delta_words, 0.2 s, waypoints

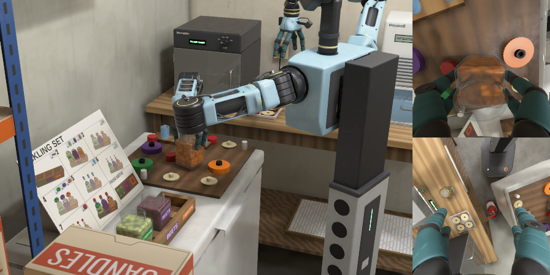R 320 548 2115, 0 100 0, -68 0 -73, 112, tips 19 -66 131, 19 66 131, -19 66 131, -19 -66 131. L -56 795 1812, 0 100 0, 80 0 -60, 72, tips 19 43 130, 19 -45 131, -19 -45 131, -19 44 131. Base. Camera 905, 0 40 92, 100 0 0

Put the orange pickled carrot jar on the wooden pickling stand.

R right 1 near 1 tipaway 0 L left 5 up 30 near 32 ccw 25 close 14t500467493i500550486m500549486r500452486 B500500500
